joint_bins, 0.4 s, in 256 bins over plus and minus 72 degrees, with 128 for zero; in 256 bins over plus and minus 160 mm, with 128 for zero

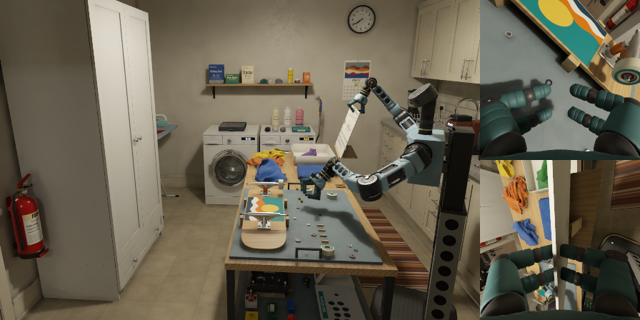R joints 118 67 -70 80 -85 111 -1, 483 -418 410, 42 13 -90, -86 -27 -44, 0, tips 19 -7 107, 19 5 108, -19 6 108, -19 -7 108. L joints 55 51 -65 111 23 -91 -152, 570 290 75, 60 39 -70, 78 -49 40, 22, tips 19 19 108, 19 -19 109, -19 -18 108, -19 19 108. Torso joints 689. Base. Camera 54 1954 738, 45 -85 -26, -88 -47 -1

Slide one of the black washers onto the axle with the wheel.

128 128 128 128 128 128 128 0 128 128 128 128 128 128 128 128 128 128 128 128 123 138 142 126 168 124 127 54 128 128 128 128 128 128 128 128 128 128 128 128 128 128 128 128
